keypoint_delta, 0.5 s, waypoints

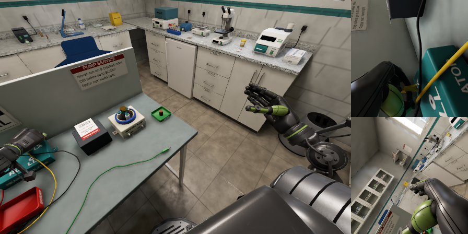R 232 249 333, -91 -18 38, 39 -3 92, 96, tips 15 -12 123, 21 106 124, 4 106 125, -13 107 122, -28 104 102. L -633 500 340, -71 58 39, -45 5 -89, 1, tips 15 -36 106, 18 -57 109, 7 -45 63, -10 -43 56, -22 -41 51. Base. Camera 555, 0 71 70, 100 0 0

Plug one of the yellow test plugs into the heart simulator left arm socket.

R498500501 L500497501502500502498501494t507474481i506526479m500500500r500500500l500500500 B500500500
